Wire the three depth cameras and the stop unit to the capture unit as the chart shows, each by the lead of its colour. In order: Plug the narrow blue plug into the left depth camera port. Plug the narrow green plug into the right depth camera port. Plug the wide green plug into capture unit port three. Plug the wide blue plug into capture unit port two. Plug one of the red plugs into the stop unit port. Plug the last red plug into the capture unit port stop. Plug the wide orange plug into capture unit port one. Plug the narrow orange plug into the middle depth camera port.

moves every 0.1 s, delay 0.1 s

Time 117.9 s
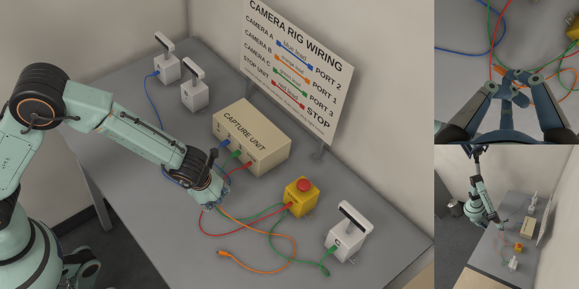C550 R496772429528593524562502421012t500528603i507503644m494504644e413661413

R485497530502523483500
R485498532502523482500
R485498533502521481500i489495494m509494495
R485499535501521480500i485492491m513492492
R486500537500520479500i484492490m515490490
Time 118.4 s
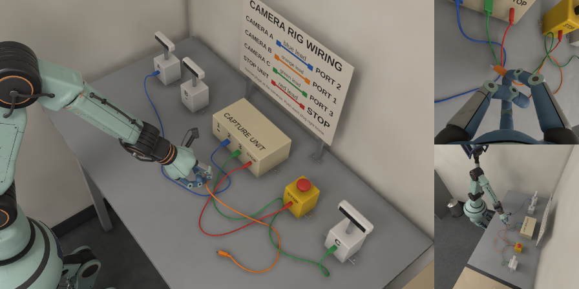C550 R489770445564576508522491403012t500528603i507502644m494502644e399654421

R486503536499519479500i482495488m517493488
R488503534499518478500i479499487m520497487
R490504531498518477500t500500498i477503486m522501486
R492506529497517476500
R494508527497516476500
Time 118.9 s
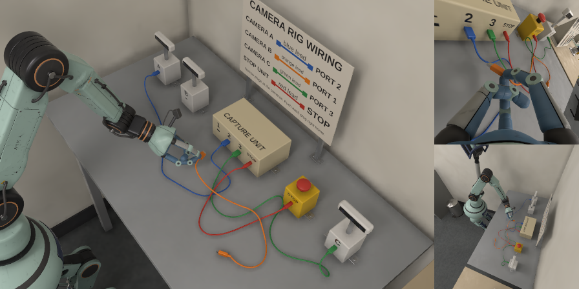C550 R482771462587545478482488402011t500528602i506499643m494499644e403664442

R497508524498516476500i491502496m510501495
R499508518498514478500i488501493m515500492
R501509514499512481500t500500501i484500490m519499488
R503509511500509486500t500500502i480499488m521499487
R504508509501507490500i479499487m522499487
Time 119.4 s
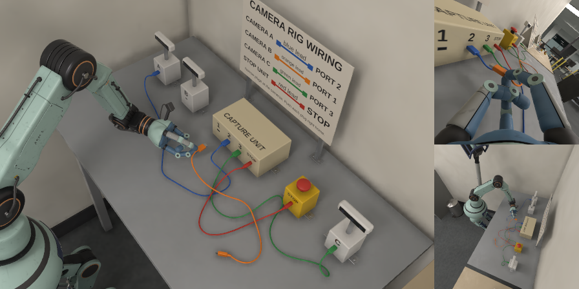C550 R481774472588510453453497412012t500528601i506502644m494502644e409688466

R503505504500504494500i478500487
hold
hold
hold
hold
hold
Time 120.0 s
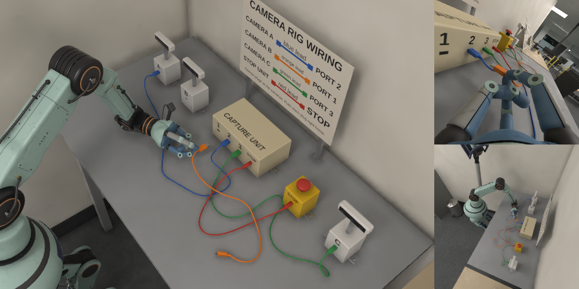C550 R481776474586503449449501414012t500528603i506503644m494504645e411696471

hold
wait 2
R504503512
R509505524501501500500
R511506529
R511506530
